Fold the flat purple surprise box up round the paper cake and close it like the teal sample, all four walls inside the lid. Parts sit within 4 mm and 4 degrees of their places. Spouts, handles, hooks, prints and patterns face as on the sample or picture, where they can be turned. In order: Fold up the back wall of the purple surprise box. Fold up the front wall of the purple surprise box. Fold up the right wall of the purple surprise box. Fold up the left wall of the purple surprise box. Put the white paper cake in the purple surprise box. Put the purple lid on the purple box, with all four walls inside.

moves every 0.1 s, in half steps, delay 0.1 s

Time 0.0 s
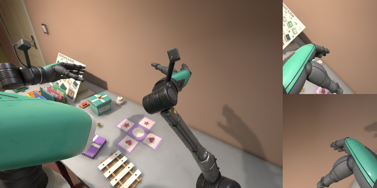C533 R529544367478499598597509522096t515488623i521606624m504606625r487607622l472604602e563609292 L442563381589534529531499405096t515512623i521394624m504394625r487393622l472396602e342602347

hold
R500494498e493504507 L500494498
R497480496e476506519 L499480496e508492503
R497464494502500500500e463500525 L497464494502500500500e512482502
R497450494e457490524 L497452494e512472500
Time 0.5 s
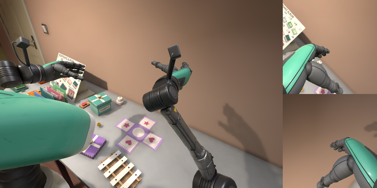C533 R529541367478499597597509522096t515488623i521606624m504606625r487607622l472604602e561609294 L442560380589534529531499405096t515512623i521394624m504394625r487393622l472396602e343601347

R497444494e455480524 L499446496e514464502
R500442498e454472520 L500442498e516460502
R500454500e463474509 L500452500500500500500e510464497
R500460502e468476502 L500458500e507466493
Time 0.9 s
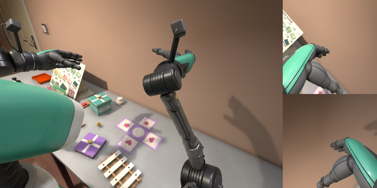C533 R528529366478499598597509522096t515488623i521606624m504606625r487607622l472604602e551605299 L441548379589534530531500405096t515512623i521394624m504394625r487393622l472396602e346594348

R500460502e470476500 L502460500e507466493
R500460502e468474500 L500460500e505466491
R500460500e466474503 L500460500e507466493
R500462500e466476503 L500460502e507468495
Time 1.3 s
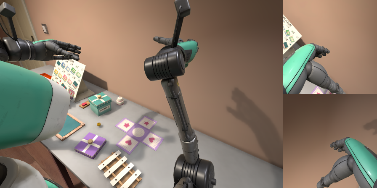C533 R528521366478499598597509522096t515488623i521606624m504606625r487607622l472604602e545599300 L441540380590533529531500405096t515512623i521394624m504394625r487393622l472396602e348587346

R500464502e466476503 L502464502e509470495
R503464504e460478505 L502464502e512472496
R503466504e453480508 L500466502498500500500e514476496
R501476504498500500500e448486505 L501472504e513482492
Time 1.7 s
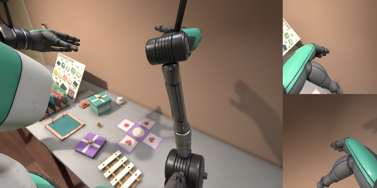C533 R529513366478499598597509522096t515488623i521606624m504606625r487607622l472604602e537594301 L442532380590533529531500405096t515512623i521394624m504394625r487393622l472396602e349581345

R501490504e450498505 Le513496494
Re467506506 L502500502
R500504502
hold
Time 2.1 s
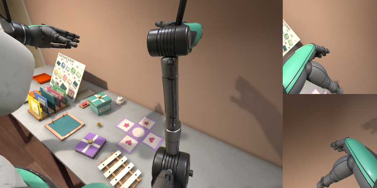C533 R529511367478500597597510522096t515488623i521606624m504606625r487607622l472604602e528593302 L442530380589534529531499405096t515512623i521394624m504394625r487393622l472396602e352579344

hold
hold
hold
B501499498
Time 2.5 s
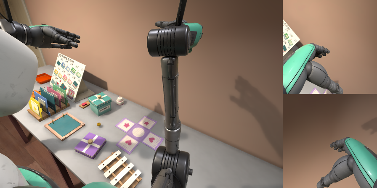C533 R529511367478500598597510522096t515488623i521606624m504606625r487607622l472604602e528594302 L442530381589534529531499405096t515512623i521394624m504394625r487393622l472396602e352579344

R500498500 B502499495
B503498492
B504498490
B506497488
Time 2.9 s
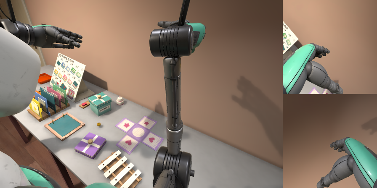C533 R531511366479500598597510520096t515488623i521606624m504606625r487607622l472604602e529593302 L445530381590534528530499404096t515512623i521394624m504394625r487393622l472396602e354579346

B506497487
L500498500 B507497485
B507496484
B508496483
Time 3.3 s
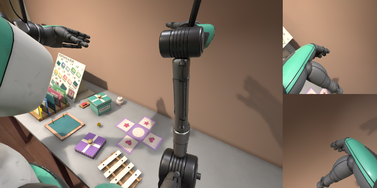C533 R538511364483499599598510517096t515488623i521606624m504606625r487607622l472604602e533593300 L452530383591534524526500403096t515512623i521394624m504394625r487393622l472396602e359579351

B507496483
B508496482
B508495482
B508496482
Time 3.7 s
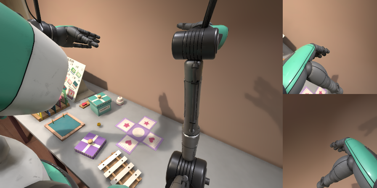C533 R546511362488499599599509512096t515488623i521606624m504606625r487607622l472604602e537593298 L461530384592534519521499402096t515512623i521394624m504394625r487393622l472396602e367579357

B507496483
B507497485
B506497487
B505497488
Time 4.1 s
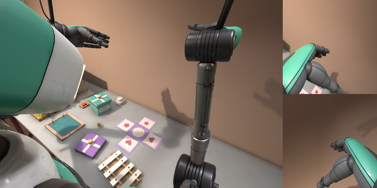C533 R553511359493499600599510507096t515488623i521606624m504606625r487607622l472604602e542593295 L469530386593534515516499401096t515512623i521394624m504394625r487393622l472396602e374579363

B504497489
B504498491
B503499494
B502499497
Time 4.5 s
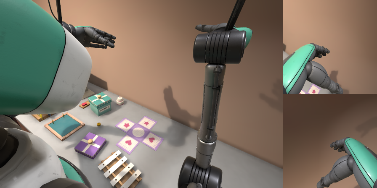C533 R558511357496499600599510504096t515488623i521606624m504606625r487607622l472604602e545593293 L475530386593534512513500401096t515512623i521394624m504394625r487393622l472396602e379579367

hold
hold
hold
hold
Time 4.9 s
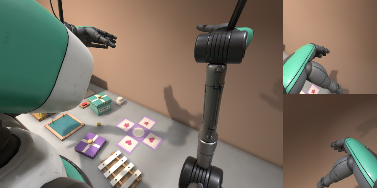C533 R558511357496499600599509504096t515488623i521606624m504606625r487607622l472604602e545593293 L475530386593534512513499401096t515512623i521394624m504394625r487393622l472396602e380579367

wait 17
Lm500503500
Li498500500m500520498r500513502l500503502
Li496500500m500547483r501546492l502524507
Li495500500m502556459r502562468l506556494
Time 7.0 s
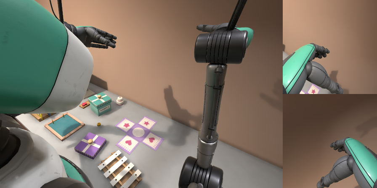C533 R558511357496499600599510504096t515488623i521606624m504606625r487607622l472604602e545593293 L475530386593534512513499401096t515512623i520394624m504406625r488400623l472397603e380579367

Lm502541454r502551450l507562465
Li498500500m502517466r501522456l504540454
Lr501505476l502511463
Lm500501495r501501493l501500487
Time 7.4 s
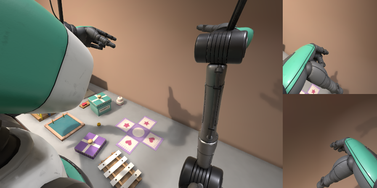C533 R558511357496499600599510504096t515488623i521606624m504606625r487607622l472604602e545593293 L475530386593534512513499401071t515512623i516396624m506456577r489460573l478463569e380579367

Lr501500498
Rm500497500 Lr500500498l500500498
Ri498500500m500480498r500487501l500497502 Lr500500498l500500498
Ri496500500m500453483r500460494l502476507 Lr500500498
Ri495500500m502443459r502439468l506444494 Lr500500498l500499499
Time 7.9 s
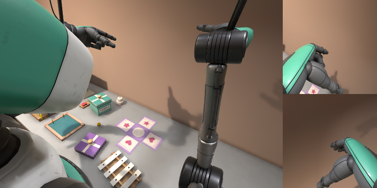C533 R558511357496499600599510504096t515488623i521606624m504601625r487604622l472604602e545593293 L475530386593534512513499401071t515512623i516395624m506457574r490460568l479462561e380579367

Rm502459454r503448451l507438465
Ri498500500m502483466r502474452l505460454
Rr501494473l502489463
Rm500500495l500500487
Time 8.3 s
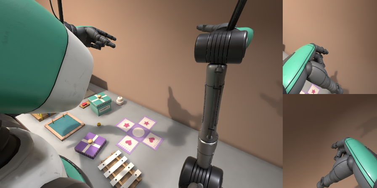C533 R558511357496499600599510504071t515488623i516604624m506544579r490540577l479538576e545593293 L475530386593534512513499401071t515512623i516395624m506457574r490460567l479461560e380579367

Rt500501500i499499500r500500497l500501494 Lt500499500i500501500
R494514500498494494500t500506501i499493501m500500499e511512482 L504508501501502502500t500494502i499506502
R485532501496486487500t500512501i500489501e515530461 L510520505502504506500t500489501i499511501
R480546498494480481500t500514500i500486499 L513528506501504508500t500486501i500515499
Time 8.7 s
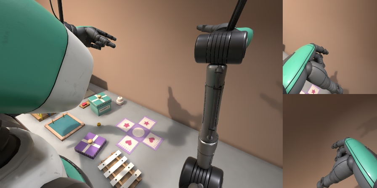C533 R558512357495500600600508505069t515490623i515603624m506544574r490540566l478539560e546594292 L475530386593534512513500401069t515511623i515396624m506457574r490460567l479461560e380579367

R479548499494478481500t500513496i500486492 L515528506501504510500t500488498i500512496
R475554500493476479500t500512489i500486485 L515530508501506510500t500491494i500510490
R471558501492474475500t500512484i501489485 L516534510501506510500t500490487i501511484
R471562501491472473500t500510486i501490490 L521542512502508512500t500489484i501511486
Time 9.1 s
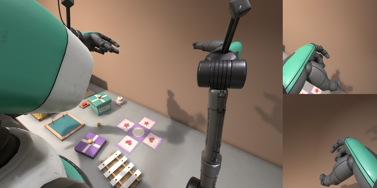C533 R553522357481506598598495520041t516507620i515583618m506544574r490540566l478539560e547604282 L478536388591540509509501400044t515495623i515414621m506457574r490460567l479461560e380581366

R471564501491472473500t501511492i502490496 L525552513503510516500t500490487i501510492
R471564501491472473500t500504499i500501500 L528558514504510518500t501488493i501508498
R469564502489472474500t501510497i501492497m500500498r500500498l501500499e507526432 L530560513502510520500t500495498i500503499r500500499l500500499
R469564502489472474500t500501499i500497500m500500501r501500500l501500500 L530562515502510520500t500500499i500501500
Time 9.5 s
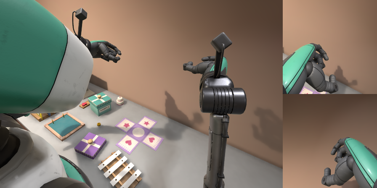C533 R546536357464518592589478539023t516519607i517572608m506544574r490540566l478539560e546612269 L483547390587549504502504400025t516482607i517427608m506457574r490460567l479461560e380583365

R471564501491472473500t501502499m500500501 L530562515504510520500t500499500i500502500
R471564501491472473500t501500500m500500501r500500501 L530562515504510518500t501498500l501500500
R470562504491472473500t500502500i500497499 L530560515502512518500
R470562504489470474500t501511497i502489495m500500497r499500498l500501498 L530562515502512520500t500498500
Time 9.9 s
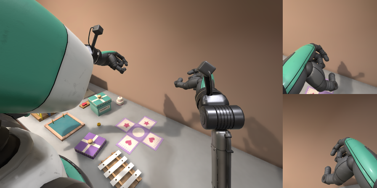C533 R539550357452532582574466557019t517522606i517569608m506544574r491540566l479539559e548615256 L489560393579561499494506400020t516479607i517430608m506457574r490460566l478461559e382586366

R469564502489470474500t500501500i500501500m501500500r499500500l500501500 L530562515504510520500t501491498i502509497m500500498r500499499l500500499
R469564502490472476500m500500501r500500501 L530562515504510518500t500498500i500500501m500499500r500499500l500500501
R467564502492472475500r500500501l500500501 L530560515502510518500i500498500l500500501
R468562504491472473500 L530560513502510520500i499495501m500500501r500500501l500500501
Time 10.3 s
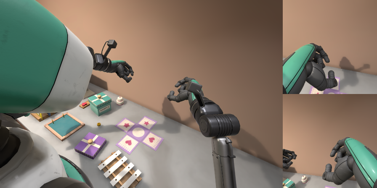C533 R532564357444548568554458573014t517527606i517567607m507544574r490540566l479540559e550614248 L495574397570571494485507401011t517472606i518435606m506457573r490460565l479461559e386588366

R468562504491472473500 L530560513504510520500
R468562504491472473500 L532562515504512520500t500501500
R465564503491472473500 L532562515504512518500e527502506
R465564503491472473500 L532562515504510518500
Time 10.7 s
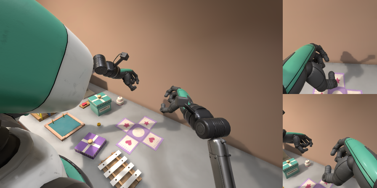C533 R525578358442562553529455585017t517525606i517570608m506544575r490540566l478540559e553612245 L501587400558581491477506403017t517475606i517430607m506457574r490460566l479461560e392590367

R465564503489472474500 L530562515504510518500
R466562505489472474500 L530562513502510520500
R465562503491472473500 L530560513502510520500
R465564503491472473500 L530560515504510518500
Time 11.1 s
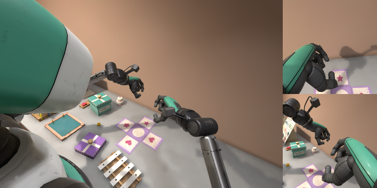C533 R518592358447576537503458591017t517525606i517570608m506544575r490540566l478540559e555610247 L507600403546588488469504405017t517476606i517430607m506457574r490460566l479461560e399591368

R463564504489472474500 L532562515504510518500
R463562504491472473500 L532562515504510520500
R463564504491472473500 L532562513504510520500
R465566503491472473500 L530562513504512518500
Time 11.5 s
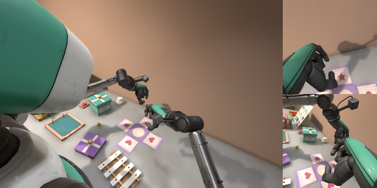C533 R511606358457588521477466591017t517525606i517570608m506544575r490540566l478540559e555609252 L514614406532594487461501408017t517476606i517430607m506457574r490460566l479461560e408592368

R463564504491474473500 L530562515504512518500
R463564504491474473500 L530562515504510518500
R461564502489472474500 L532562513504510520500
R463564502489472474500 L532562513504510520500
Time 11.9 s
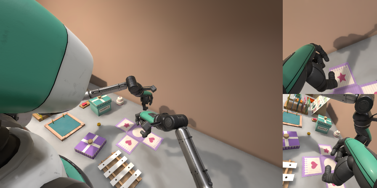C533 R504620359472595508454479586017t517525606i517570608m506544575r490540566l478540559e554609259 L520627409519597487454497411017t517476606i517430607m506457574r490460566l479461560e419592367

R463564502491472473500 L532562513504510518500e558490491
R463566502491472473500 L527560512504510518500
R463566502491472473500 L523556511503510516500
R467566502491474473500 L517548507504508513500
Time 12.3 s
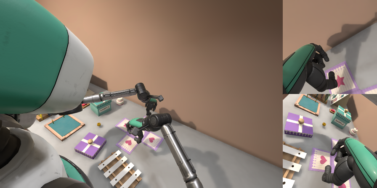C533 R497634359490599497435496576017t517525606i517570608m506544575r490540566l478540559e551609268 L525640412504599488448492415017t517476606i517430607m506457574r490460566l479461560e431591365

R471566501492474475500 L509542503504506511500
R481554500493478479500 L504530501502504508500
R492538501495484485500 L502518499501502504500
R497522499498492492500 L500508500501502502500
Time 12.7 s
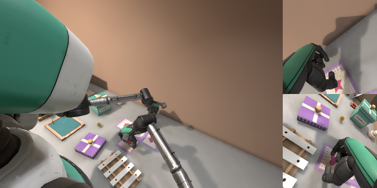C533 R492647359509599491423512563017t517525606i517570608m506544575r490540566l478540559e546609276 L528649413495599490445489417017t517476606i517430607m506457574r490460566l479461560e439590362

hold
hold
R500498500
hold
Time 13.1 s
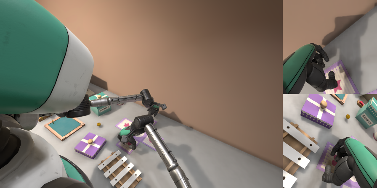C533 R492650359512599490421516560017t517525606i517570608m506544575r490540566l478540559e545609277 L528651413494599490444489418017t517476606i517430607m506457574r490460566l479461560e440590361

R500504500 L499506498
R500512500 L499512498
R500522500500498500500 L501520496
R501526502 L501524496500498500500
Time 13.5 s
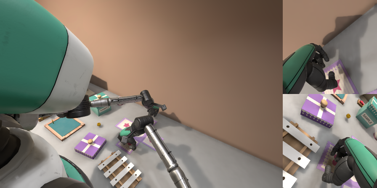C533 R492652359512599490421516560017t517525606i517570608m506544575r490540566l478540559e545609277 L527652413494599490444489418017t517476606i517430607m506457574r490460566l479461560e440591361

R501526502 L501524496
R503522501 L501520497
R502514499 L501512497
R502508499
